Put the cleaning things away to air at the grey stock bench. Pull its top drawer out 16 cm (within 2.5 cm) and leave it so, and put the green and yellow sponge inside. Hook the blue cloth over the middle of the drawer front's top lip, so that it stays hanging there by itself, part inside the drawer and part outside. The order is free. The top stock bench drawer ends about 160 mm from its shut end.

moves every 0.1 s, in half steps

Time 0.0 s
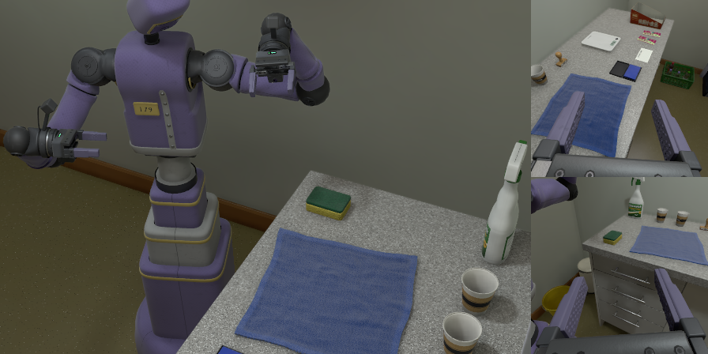C539 R404741580600507498499484401068e357776623 L499703568493529405401511510068e523739629

R498498504 L498498504
L491502505501504503500
L481504509504510506500
L468508512509516510500
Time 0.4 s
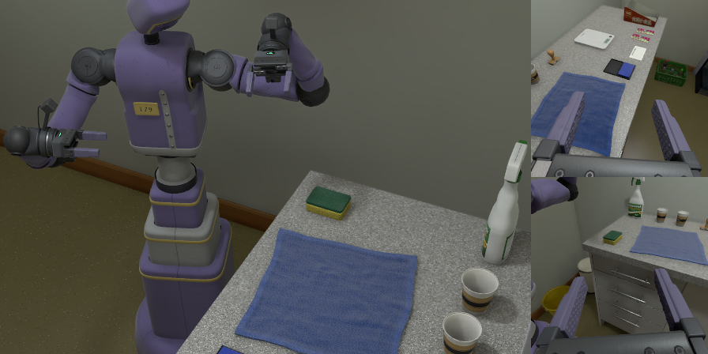C539 R404741580600507498499485401068e357775623 L496704569487531406401507516068e523739629

L458512516511522514500
L448514518514528517500
L444516519516530518500
L439518519516528518500
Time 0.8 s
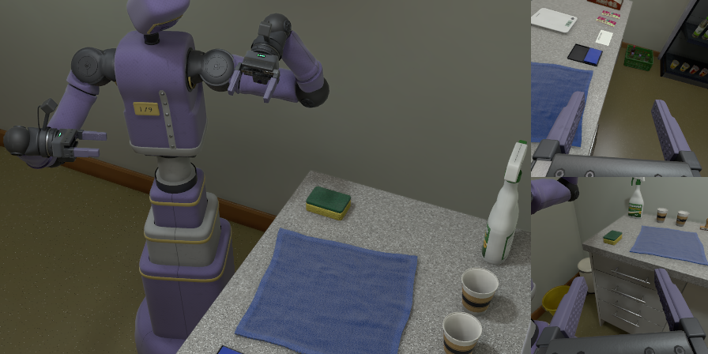C539 R404741580600507498499485401068e357775623 L485708572464538415407492535068e523739628

L435518519516528518500
L430520519517528521500
L424522519519528522500
L413524514520524520500e492498479
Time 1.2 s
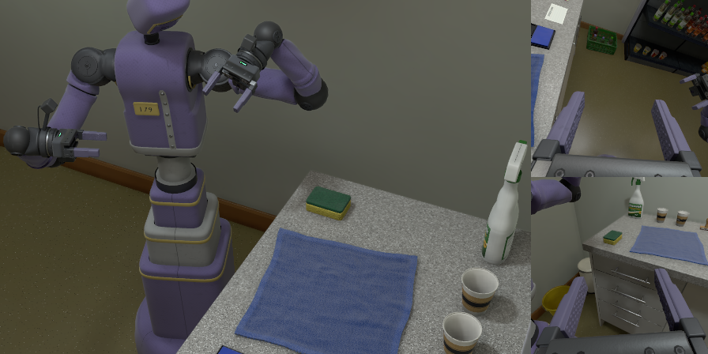C539 R404741580600507498499485401068e357775623 L469713575442542430418472550068e522740626

L401528511521520518500
L396532502518510513500
L398534494516498507500
L403532487513486499500
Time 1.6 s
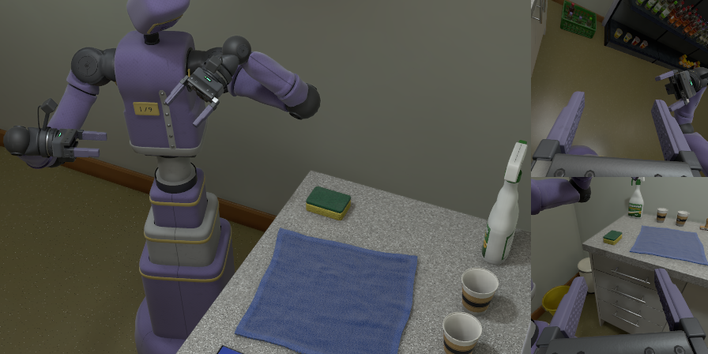C539 R404741580600507498499485401068e357775623 L447720574437546438423459548068e517738615

L409530479510476491500
L424532475506470485500
L441536476504468480466
L461544480504472476500
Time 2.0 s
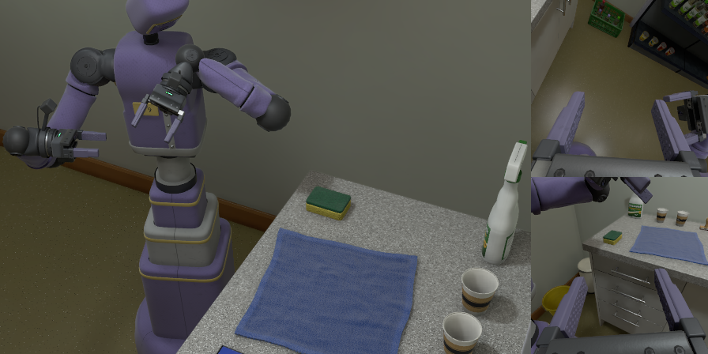C539 R403741580600507498499485401068e357775623 L432728568458557429410467528068e499734597

L476554481506476472500e448484470
R501500503 L493564482507478470500e470484484
L506570485508482468500e484484493
L516574488508486466500e491486496
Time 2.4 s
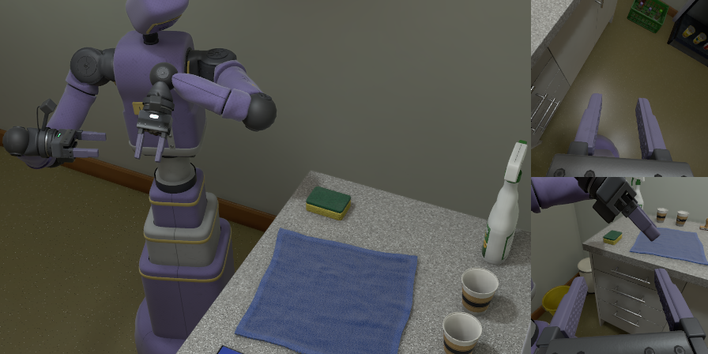C539 R403741580600507498499485401068e357775623 L431743564483568428401489512034e491730593

L527576488509490465500e492492499
L533576490512492464500e495500498
L538578493512494464500e499512497
L544580493512496464500e501524498
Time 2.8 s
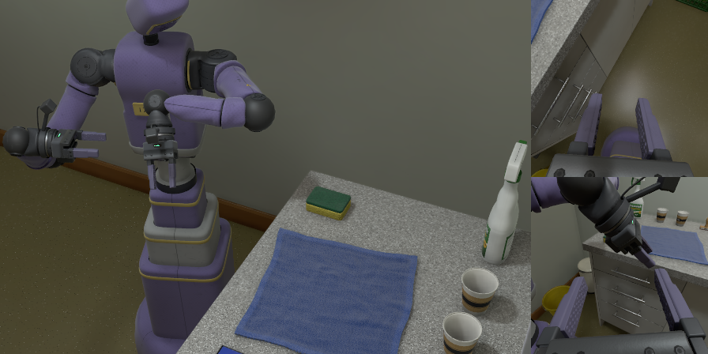C539 R403741580600507498499485401068e357776623 L439761561507574434401516507034e491730592

L550580496513498466500e502526501
L554580498513500466500
L556582497514500464500
L558582497514500464500
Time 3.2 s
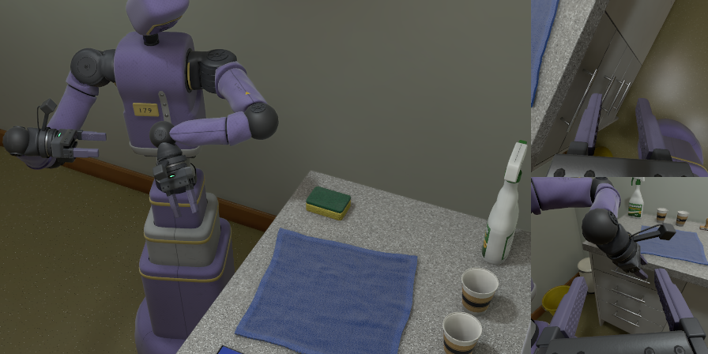C539 R403741580600507498499484401068e357776623 L451780559528576442409541509034e492736593

L560582498514502464500
L562582499514504464500
L562580499513502466500
L560578498513502466500
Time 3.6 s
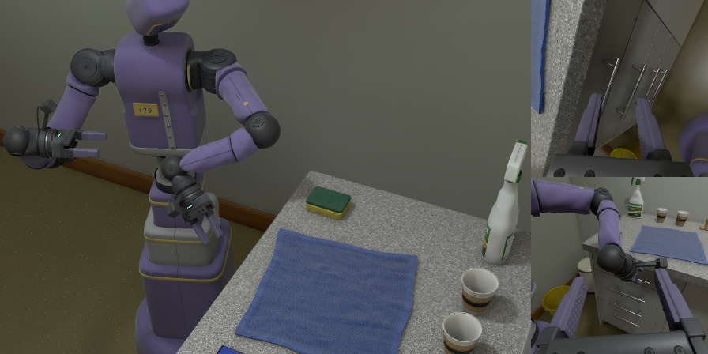C539 R403741580600507498499485401068e357776623 L464799558547571448424562516034e493744594

L560580498514502464500
L557578499513504466500
L554572498512504468500
L545558498510502474500e474528499
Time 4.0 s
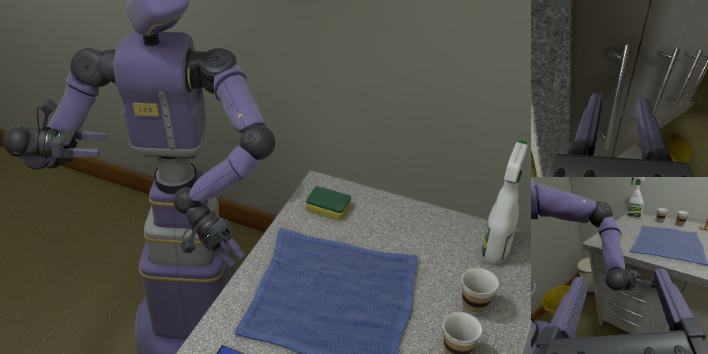C539 R403741580600507498499485401068e357776623 L477816557564562454443578525034e490752595

L530540500507502484500
L514522502504500491500
L505508502
hold
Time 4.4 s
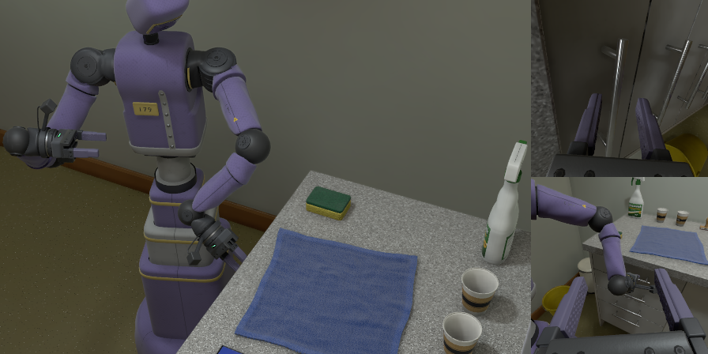C539 R403741580600507498499485401068e357776623 L480820557568559455448581527034e487755595

hold
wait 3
L500496504
hold
hold
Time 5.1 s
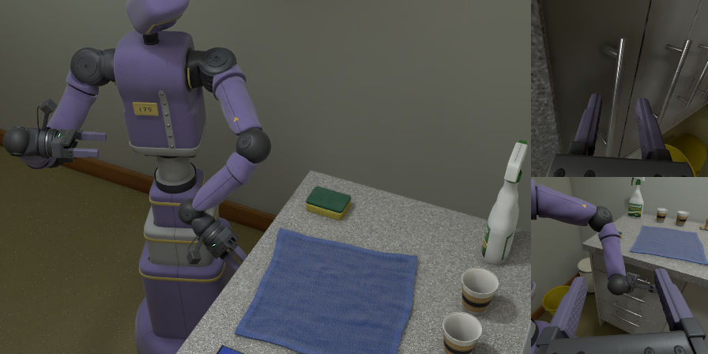C539 R403741580600507498499485401068e357776623 L480820557567559455447581527034e487755595

L502500501
L516508498
L530518496
L536524492
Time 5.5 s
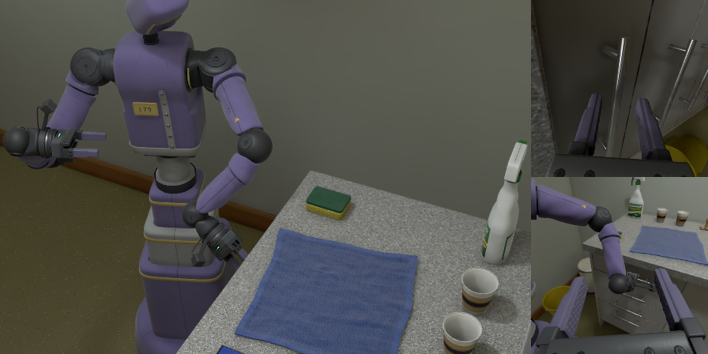C539 R403741580600507498499485401068e357776623 L484822557568559455448581527034e488756596

L537524490
L530520491
L523516493
L512508497
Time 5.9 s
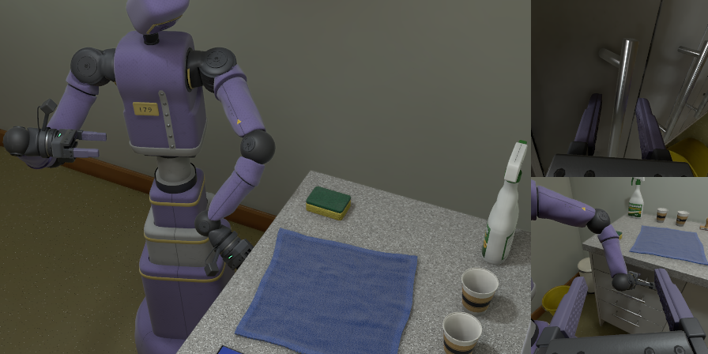C539 R403741580600507498499485401068e357776623 L490827554568559455447581527034e490758597

hold
L499498502
L499498502500500500466
hold
hold
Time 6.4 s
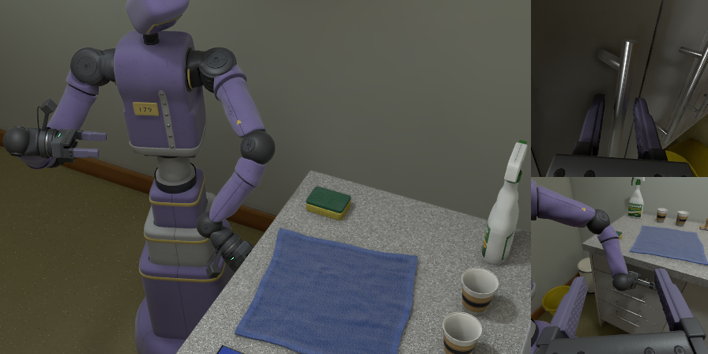C539 R403741580600507498499485401068e357776623 L491828554567559455447581527021e490758597

hold
hold
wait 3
L488498508
L475498517
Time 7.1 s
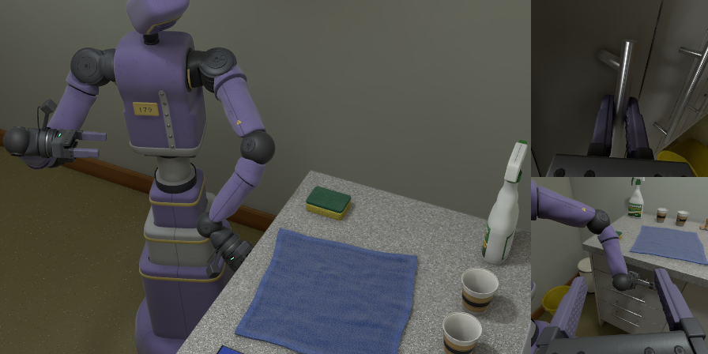C539 R404741580600507498499485401068e357776623 L491828554568559455448581527012e489758597

L453498527
L432498540
L410498550
L407498551
